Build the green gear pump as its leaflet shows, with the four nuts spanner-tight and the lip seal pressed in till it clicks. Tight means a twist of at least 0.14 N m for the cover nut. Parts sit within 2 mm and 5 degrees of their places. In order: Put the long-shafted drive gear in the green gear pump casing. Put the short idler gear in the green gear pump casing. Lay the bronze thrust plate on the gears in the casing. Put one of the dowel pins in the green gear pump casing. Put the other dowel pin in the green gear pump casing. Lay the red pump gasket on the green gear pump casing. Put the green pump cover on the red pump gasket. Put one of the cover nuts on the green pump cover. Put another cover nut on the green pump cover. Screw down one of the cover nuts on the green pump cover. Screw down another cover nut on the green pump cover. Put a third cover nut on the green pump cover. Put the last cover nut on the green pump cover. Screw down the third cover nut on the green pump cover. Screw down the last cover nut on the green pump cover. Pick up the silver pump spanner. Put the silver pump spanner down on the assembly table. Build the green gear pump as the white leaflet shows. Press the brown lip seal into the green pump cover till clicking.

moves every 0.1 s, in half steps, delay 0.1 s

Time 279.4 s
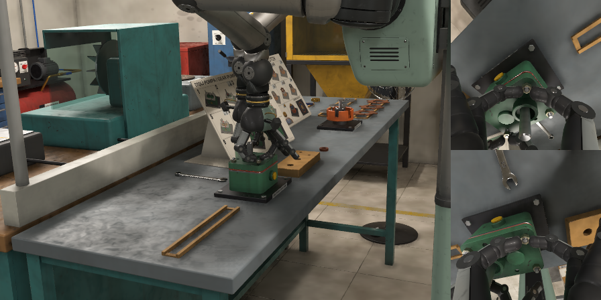C514 R514602647500600500569500572008t500486628i523600632m500511630r477597634e556497698 L520604619500600500406500467008t500514628i523402633m500489629r477404635e486493566

R503500497501600502500t500506497i500494504m500491495r500501500e503520503 L502500496497598500500i500506504r500501500
R502500496500576500500i500495503m500490495r500501499 L502500496497576500500t500494498i500503502m500508496r500502501
R500500497500536500500t500507497i500495504 L502500496500536500500t500493497i500503502m500509495r500506504
Rt500507496i500494504m500489494r500497502 Lt500493497i500505503m500510495
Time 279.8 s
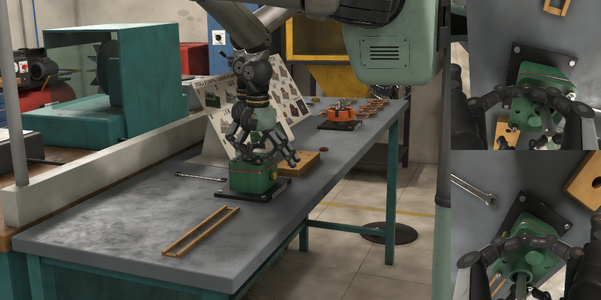C514 R514602647500600500598500518008t500486629i523593637m500511630r477594636e557500699 L520604619500600500404500528007t500514628i523407637m500489630r477405635e488487569

Rt500508496i500494504m500488494r500494504 L502502496500500500500t500492496i500506504m500511494r500507504
R502500499500500500500i500497502m500488493r500493504 Li500506504m500512493r500507504
R502500499500494500500t500504498i500501500m500494497r500499501 L503502497500494500500t500496498i500501501m500506497r500502501
R502500499500480500500t500499500i500503498m500499500r500505497 L503502497500482500500t500501500i500496498m500501500r500496498
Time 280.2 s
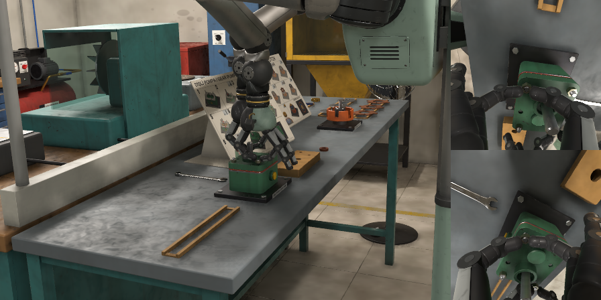C514 R514602647500600500600500509007t500486629i523587641m500511630r477589639e557501699 L520604619500600500407500536007t500514628i523412640m500489630r477413640e488487568

R502500499500452500500m500501500r500505497 L503502497500452500500i500496497m500499500
R502500499500414500500t500499500i500502498e492480494 L502502499502414499500t500501500e494524492
R502500499500416500500t500498500i500504497m500502500 L502500499503416500500t500501500m500498500
R502498499500456500500i500506496m500502500 L500500497500456500500t500501500m500498500
